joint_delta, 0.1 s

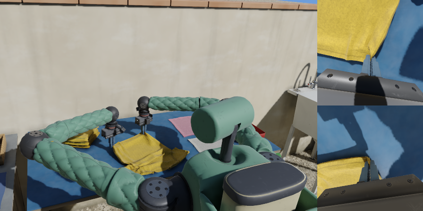R joints 94 22 -97 81 94 -85 37, 888 -8 844, 0 0 -100, 36 -93 0, 4. L joints 99 46 -103 101 94 -83 76, 799 224 844, 0 0 -100, -37 93 0, 3. Torso joints 520. Base. Camera -539 533 1736, 83 -37 -41, -39 -92 5

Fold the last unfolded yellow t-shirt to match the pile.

R516511509510512482513496 L520492504495519485482497 B500500500
